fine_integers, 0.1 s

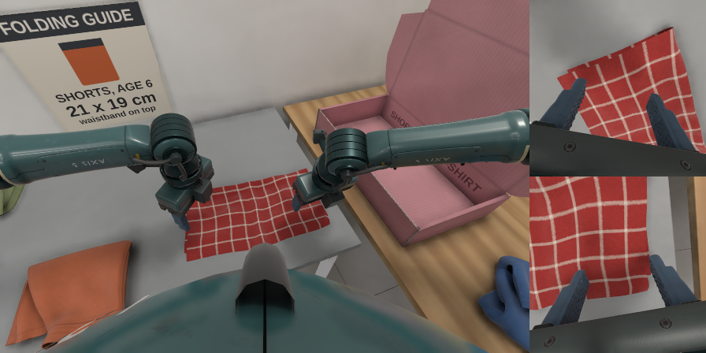R 437 -107 837, 25 9 -96, 38 -92 1, 69. L 403 149 850, 5 6 -100, 92 -40 2, 70. Base. Head 0 50. Camera 106 0 1313, 64 0 -76, 0 -100 0
43746,-10652,83674,-30169,-6015,-4100,6949,40275,14919,84954,-26018,-17088,-1114,6951,0,0,0,3,8710

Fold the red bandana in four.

43675,-10446,84062,-30292,-5901,-3815,6949,41119,14721,85439,-24631,-19126,-846,6951,2,-1,0,4,8710
